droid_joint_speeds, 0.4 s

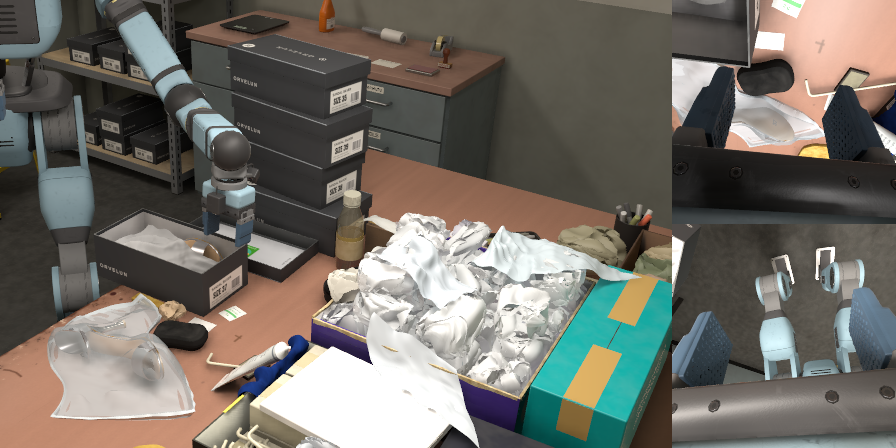R joints 75 11 -78 98 -103 101 -95, 509 45 394, 0 0 -100, 0 -100 0, 94. L joints 39 27 -8 60 30 -96 127, 708 516 194, 6 -6 -100, 72 69 0, 70. Torso joints 432. Camera 2137 364 963, -86 23 -46, 23 97 4

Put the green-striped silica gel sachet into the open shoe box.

[0.00, 0.00, 0.00, 0.00, 0.00, 0.00, 0.00, 0.00, 0.31, -0.11, -0.24, -0.84, -0.11, 0.42, -0.62, 0.25, 0.000]
